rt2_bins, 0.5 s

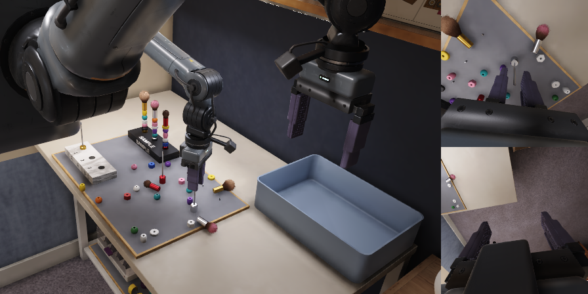R 344 -409 485, 0 0 -100, 0 -100 0, 94. L 457 43 109, 0 0 -100, -87 -49 0, 26. Base. Camera -151 -746 792, 57 66 -49, 78 -62 7

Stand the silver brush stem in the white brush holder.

0 128 128 128 128 128 128 0 128 128 128 128 128 128 254 128 128 128
